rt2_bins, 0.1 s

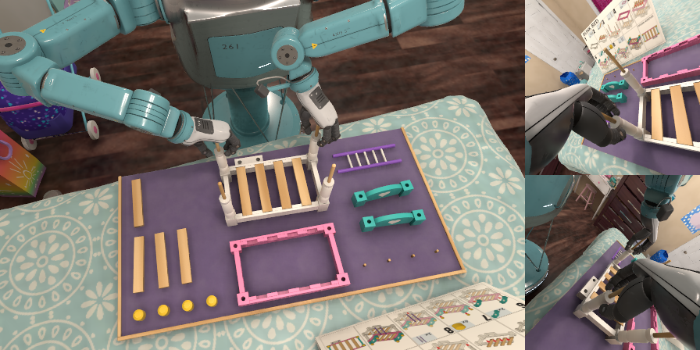R 478 -118 164, 0 -1 -100, -1 100 -1, 26, tips 15 26 124, 24 68 125, 7 67 125. L 481 117 164, 0 -1 -100, -77 -63 1, 26, tips 15 -26 124, 24 -67 125, 6 -68 126. Base. Camera 916 -65 876, -45 5 -89, 18 98 -3

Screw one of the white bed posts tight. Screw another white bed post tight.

0 128 128 128 128 128 169 205 128 128 128 128 127 128 128 126 128 129 128 128 129 128 169 209 128 126 128 128 130 128 128 130 128 128 128 128
